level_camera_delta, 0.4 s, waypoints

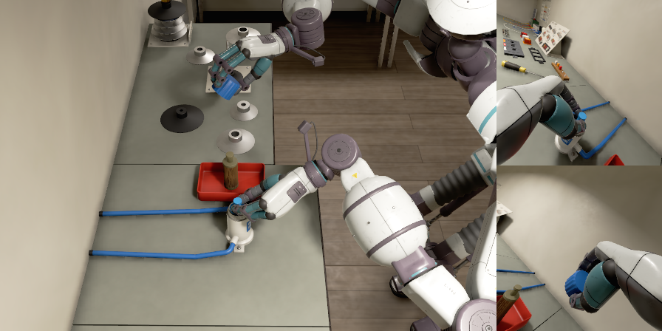R -61 882 1183, -65 71 -29, -60 -71 -38, 48, tips 21 23 153, 29 92 154, 6 92 155. L -28 998 886, -76 58 30, 36 -1 93, 1, tips 22 -43 153, 24 -73 154, 9 -55 78. Camera 1114, -1 70 71, 100 1 0

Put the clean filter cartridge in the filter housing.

R500500500500500500485t503531492i499480495m501491498 L501504500500500500506t500505500i499495500m500500500
